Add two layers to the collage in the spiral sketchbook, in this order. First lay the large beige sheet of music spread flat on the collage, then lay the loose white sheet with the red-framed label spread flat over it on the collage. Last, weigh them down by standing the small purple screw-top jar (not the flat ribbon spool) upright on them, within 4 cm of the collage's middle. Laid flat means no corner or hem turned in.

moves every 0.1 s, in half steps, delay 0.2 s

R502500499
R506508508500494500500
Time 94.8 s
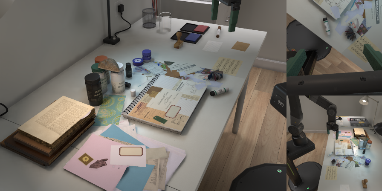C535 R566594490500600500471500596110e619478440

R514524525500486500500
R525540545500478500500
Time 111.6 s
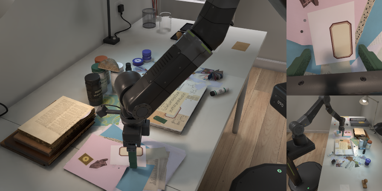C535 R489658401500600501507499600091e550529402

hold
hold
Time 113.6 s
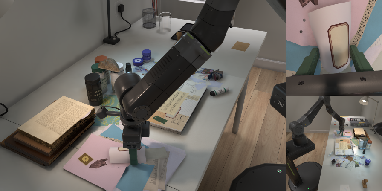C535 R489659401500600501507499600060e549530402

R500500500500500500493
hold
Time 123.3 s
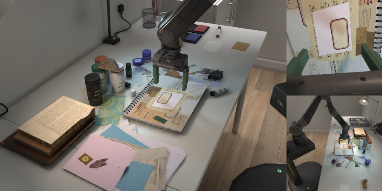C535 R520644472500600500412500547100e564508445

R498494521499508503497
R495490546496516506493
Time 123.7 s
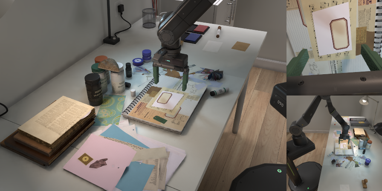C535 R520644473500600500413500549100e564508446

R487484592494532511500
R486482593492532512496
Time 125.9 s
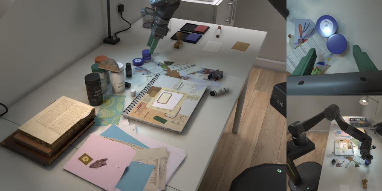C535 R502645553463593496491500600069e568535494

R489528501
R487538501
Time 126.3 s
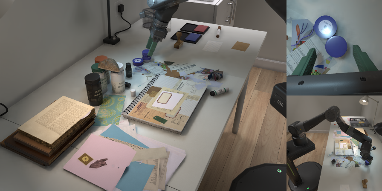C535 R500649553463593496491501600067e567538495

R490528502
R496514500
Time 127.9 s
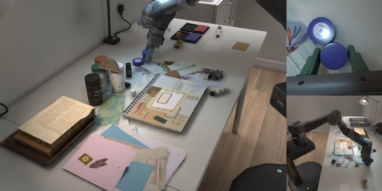C535 R497657554462593496491500600050e564546496

R502498499502500499496
hold
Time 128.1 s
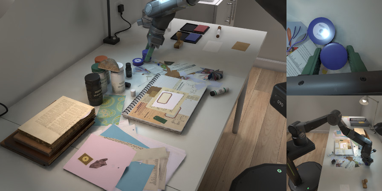C535 R497657554463593496491500600046e564546496

R501498497500500500496
hold
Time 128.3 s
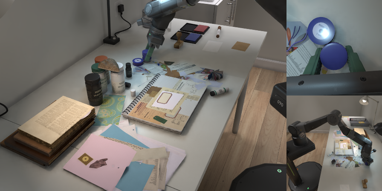C535 R497657554463593497491500600042e563546496

R504498498500500500496
hold
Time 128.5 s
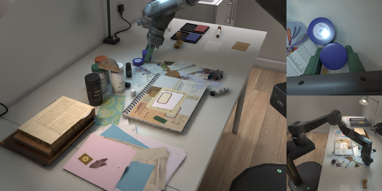C535 R497657554463593496491500600042e563546496

R502498499
hold
hold
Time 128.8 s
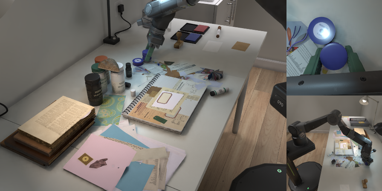C535 R497657554463593497491500600042e563545496

R502474495
R504448489
R508422474
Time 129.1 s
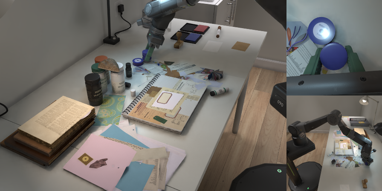C535 R497656554463593496491500600042e563546496

R512418455
R517434428
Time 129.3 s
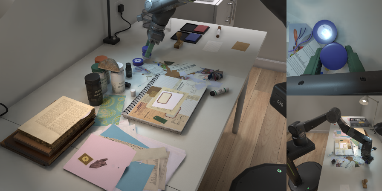C535 R498650552463593497491500600042e564541494

R522464404
R524486394
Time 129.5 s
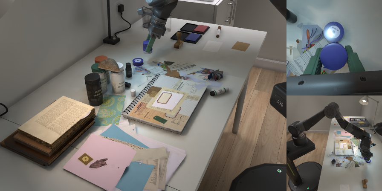C535 R499641547463593497491499600042e567533490

R525496392
R525500392
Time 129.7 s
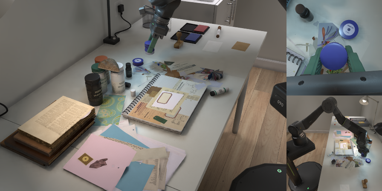C535 R501638536463593497491500600042e568524484

R525500392
R527500391
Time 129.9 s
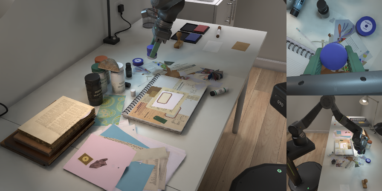C535 R504638524463593497491500600042e569518478

R527500393
R525500392
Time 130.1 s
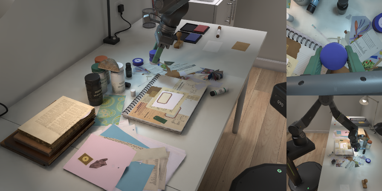C535 R506639512463593497491500600042e570513472

R525500392
R525500392
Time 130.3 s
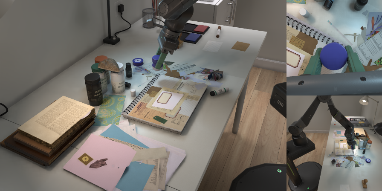C535 R509639501463593497491500600042e570509466

R526502393
R524510405
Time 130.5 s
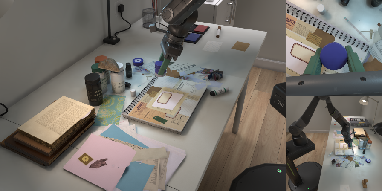C535 R511639489463593497491500600042e571506460

R520520420
R512534446
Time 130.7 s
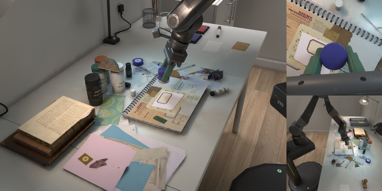C535 R514640477463593497491500600042e571504453

R508544470
R505540487
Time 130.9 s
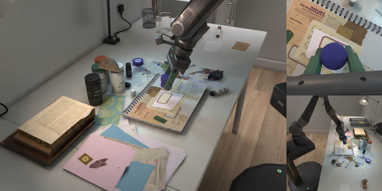C535 R515643470463593497491500600042e570503448

R503528492
R503516497
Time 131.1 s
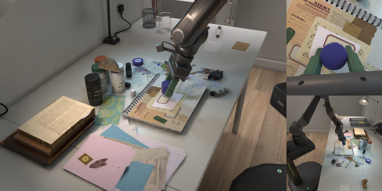C535 R516648467463593497491500600042e567506447

R504510498
R502506499
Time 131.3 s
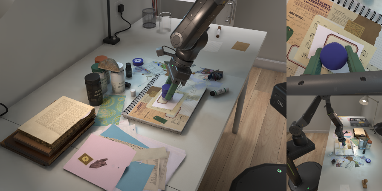C535 R516651467463593497491500600042e564508448

hold
hold
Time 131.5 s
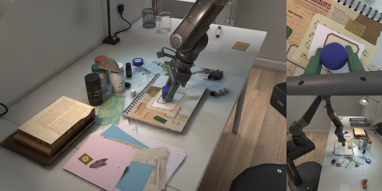C535 R516652467463593496491500600042e563509448

hold
R502498499500500500534
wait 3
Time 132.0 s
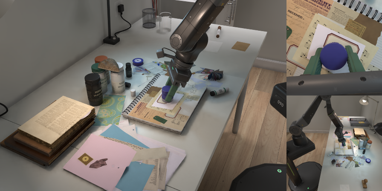C535 R516652467463593496490500600042e563509448

hold
hold
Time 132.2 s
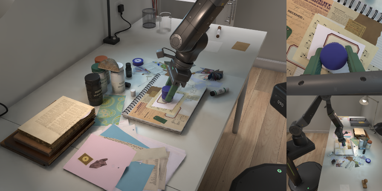C535 R516652467463593496490500600049e563509448

hold
hold
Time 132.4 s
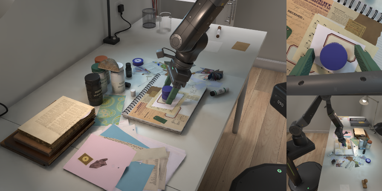C535 R516652467463593496490500600076e563509448

R506490499
R513472500
R520448500
